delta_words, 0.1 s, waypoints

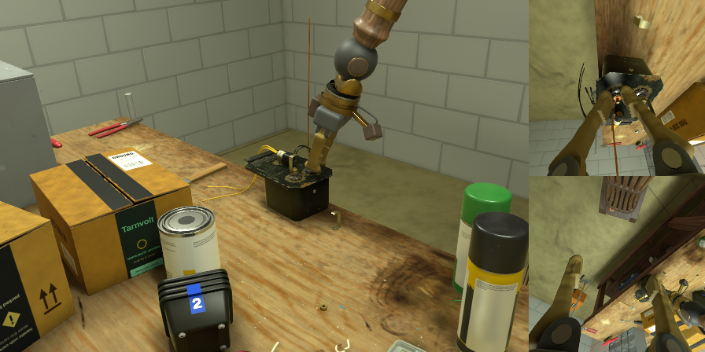R 368 89 1035, 0 100 0, -37 0 -93, 100. L 78 365 846, -30 94 17, -48 1 -88, 13. Camera 468, -3 42 91, 100 6 0

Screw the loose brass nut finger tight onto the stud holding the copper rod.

R right 0 tipaway 0 L right 17 up 27 near 18 close 1
